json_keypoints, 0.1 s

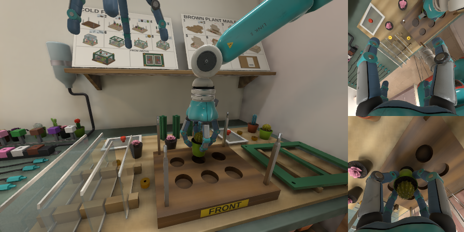R 446 -163 934, 0 0 -100, -99 13 0, 40, tips 0 -28 123, 27 0 123, 0 26 123, -27 0 123. L 419 12 1192, 0 0 -100, 0 -100 0, 126, tips 0 73 123, 73 0 123, 0 -73 123, -73 0 123. Base. Camera 167 -21 1109, 93 -22 -29, -23 -97 0
{"right": {"points": [445.9, -163.3, 1054.2, 475.9, -167.2, 934.3, 416.3, -159.3, 934.2], "thumb": [0.0, -27.7, 122.6], "index": [26.7, 0.0, 123.0], "middle": [0.0, 25.8, 122.8], "ring": [-26.7, 0.0, 123.0]}, "left": {"points": [418.8, 12.3, 1311.9, 418.5, -60.7, 1191.9, 418.5, 85.4, 1192.0], "thumb": [0.0, 72.7, 123.1], "index": [72.8, 0.0, 123.1], "middle": [0.0, -72.8, 123.1], "ring": [-72.8, 0.0, 123.1]}, "base": [0.0, 0.0, 0.000]}

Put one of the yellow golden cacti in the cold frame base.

{"right": {"points": [443.4, -162.6, 1048.6, 465.9, -165.6, 928.6, 420.8, -160.1, 928.7], "thumb": [0.0, -20.1, 120.2], "index": [13.7, 0.0, 118.4], "middle": [0.0, 13.8, 118.5], "ring": [-13.7, 0.0, 118.4]}, "left": {"points": [419.1, 12.2, 1311.8, 418.8, -60.8, 1191.8, 418.8, 85.3, 1191.8]}}
